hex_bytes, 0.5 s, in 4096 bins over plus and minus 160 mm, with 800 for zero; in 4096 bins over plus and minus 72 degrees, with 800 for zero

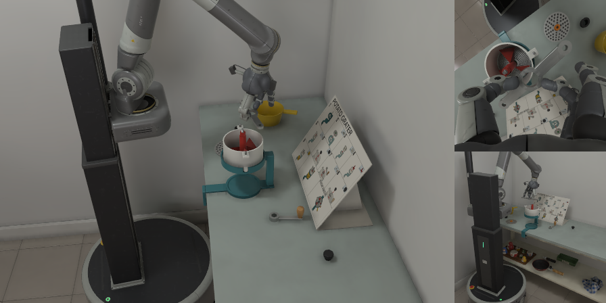R 53 920 1462, -14 99 9, 49 -1 87, 39, tips 0 -32 159, 30 94 176, 0 30 160, -30 99 175. Base. Camera 1212, -2 60 80, 100 3 0

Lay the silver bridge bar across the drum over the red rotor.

7CF5429227C57F495CD67800800800800800800800800800800800800800800800
